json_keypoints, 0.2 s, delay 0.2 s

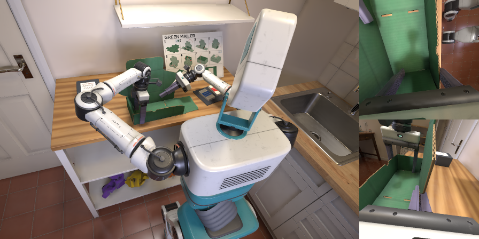R 591 88 50, -8 88 -46, 100 10 0, 3. L 483 236 26, -4 10 -99, -100 -8 3, 100. Base. Camera -276 339 767, 65 -29 -71, -32 -94 9
{"right": {"points": [601.2, -17.5, 105.6, 579.8, 87.2, 49.9, 602.2, 89.3, 49.9]}, "left": {"points": [487.6, 224.0, 145.6, 423.0, 231.6, 28.3, 542.4, 241.4, 24.4]}, "base": [0.0, 0.0, 0.000]}

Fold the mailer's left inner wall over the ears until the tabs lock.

{"right": {"points": [603.6, -23.1, 104.4, 582.0, 81.1, 48.1, 601.9, 83.2, 48.1]}, "left": {"points": [488.7, 245.0, 138.9, 421.1, 253.0, 23.3, 540.1, 265.3, 16.7]}}
